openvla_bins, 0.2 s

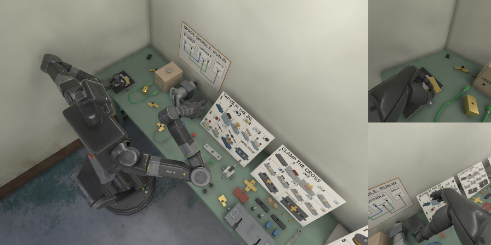R 42 -107 1183, 3 -37 93, 99 10 1, 96, tips 15 -12 123, 21 106 124, 4 106 125, -13 107 122, -28 104 102. L -422 -287 1633, 54 18 82, 32 86 -39, 0, tips 16 -37 124, 16 -59 125, 6 -45 62, -10 -43 56, -22 -42 51. Base. Camera 2282, 10 -48 -87

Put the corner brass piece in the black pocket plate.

128 128 128 128 128 128 255 128 128 128 128 128 128 128 128 128 128 128 128 128 128 128 110 112 141 134 110 93 0 128 128 128 128 128 128 128 128 128 128 128 128 128 128 128 128 128 128
